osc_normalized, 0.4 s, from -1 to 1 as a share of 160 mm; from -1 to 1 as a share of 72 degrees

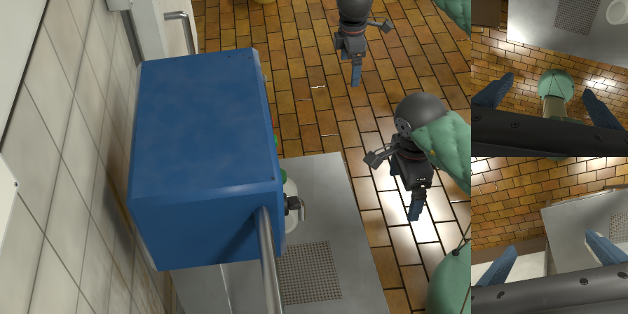R 598 -232 374, 0 0 -100, 0 100 0, 110. L 597 234 411, 0 0 -100, 0 -100 0, 110. Camera 910 883 1263, 2 -69 -73, -99 8 -10

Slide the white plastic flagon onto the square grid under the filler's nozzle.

[0.036, 0.054, -0.033, 0.000, 0.001, -0.035, -0.42, 0.032, -0.075, -0.076, -0.002, -0.028, 0.000, -1.00]
